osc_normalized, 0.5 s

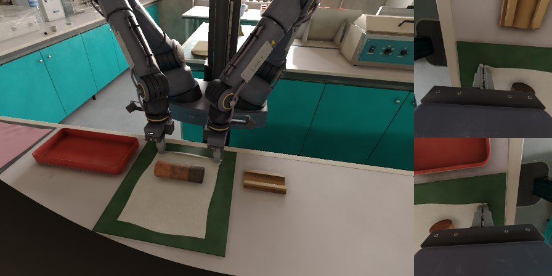R 415 -124 866, 0 0 -100, -100 3 0, 2. L 420 63 866, 0 0 -100, 100 -2 0, 2. Base. Camera 959 114 1365, -78 -12 -61, -18 98 3

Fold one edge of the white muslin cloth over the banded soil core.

[0.160, -0.006, 0.312, 0.000, 0.000, 0.000, 0.96, 0.159, -0.005, 0.321, 0.001, 0.004, 0.001, 0.94, 0.000, 0.000, 0.000]
